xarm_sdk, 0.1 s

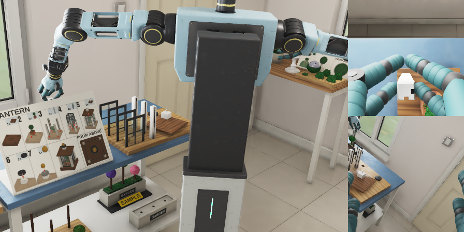R 490 -313 447, 30 95 -12, 88 -22 43, 112, tips 19 -66 131, 19 66 131, -19 66 131, -19 -66 131. L 357 716 181, 34 33 -88, 69 -72 0, 0, tips 19 7 131, 19 -10 130, -19 -17 131, -19 17 131. Base. Camera -1341 139 879, 91 1 -41, 3 -100 5
right.set_servo_cartesian([490.2, -312.7, 446.6, 106.2, -63.5, 147.8])
right.set_gripper_position(850)
right.move_thumb(18.6, -65.8, 131.2)
right.move_index(18.6, 65.7, 131.2)
right.move_middle(-18.6, 65.7, 131.2)
right.move_ring(-18.6, -65.7, 131.2)
left.set_servo_cartesian([357.0, 715.9, 181.3, -179.7, -28.0, 43.5])
left.set_gripper_position(1)
left.move_thumb(19.0, 6.6, 130.7)
left.move_index(18.6, -9.7, 130.4)
left.move_middle(-18.6, -16.5, 131.1)
left.move_ring(-18.6, 16.7, 131.0)
base.move(0.0, 0.0, 0.0)

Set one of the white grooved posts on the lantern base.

right.set_servo_cartesian([490.2, -312.6, 446.7, 106.1, -63.5, 147.9])
left.set_servo_cartesian([357.1, 716.1, 180.9, -179.7, -28.0, 43.5])
left.set_gripper_position(237)
left.move_thumb(19.0, 24.6, 130.7)
left.move_index(18.6, -24.7, 131.4)
left.move_middle(-18.6, -23.5, 131.1)
left.move_ring(-18.6, 22.7, 131.0)
base.move(0.0, -0.1, 0.0)
